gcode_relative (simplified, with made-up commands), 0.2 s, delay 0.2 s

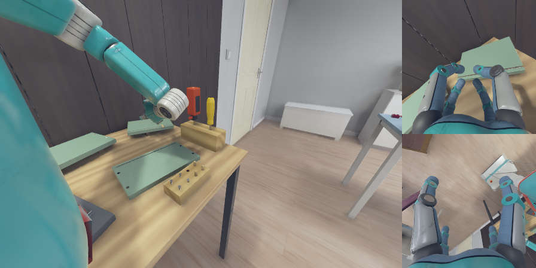R 306 -457 530, 0 0 -100, 0 100 0, 126, tips 0 -73 123, 72 0 123, 0 72 123, -72 0 123. L 366 599 126, 5 94 -34, 97 4 25, 26, tips 0 20 123, 20 0 123, 0 -20 123, -19 0 123. Base. Head 46 26. Camera 141 66 292, 63 65 -43, 72 -70 0

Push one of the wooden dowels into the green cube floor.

T2 G91 G1 X14.8 Y-1.8 Z-14.6 A1.1 B-7.8 C-2.4 S25.7
